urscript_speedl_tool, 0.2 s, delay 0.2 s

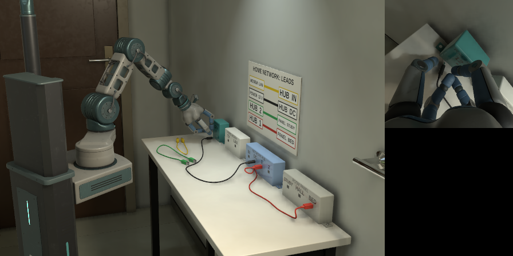R 68 618 2101, 61 77 19, 30 0 -95, 43, tips 0 -46 165, 20 0 154, 0 16 156, 4 0 145. Base. Camera 666, 0 28 96, 100 0 0

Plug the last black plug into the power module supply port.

speedl(in_tool([0.000, 0.000, 0.000, 0.00, 0.00, 0.00]), a=5)
rq_move(243)
set_thumb([0.000, 0.037, -0.012])
set_index([0.008, 0.000, 0.001])
set_middle([0.000, 0.000, 0.000])
set_ring([0.011, 0.000, -0.008])
set_base([0.000, 0.000, 0.00])
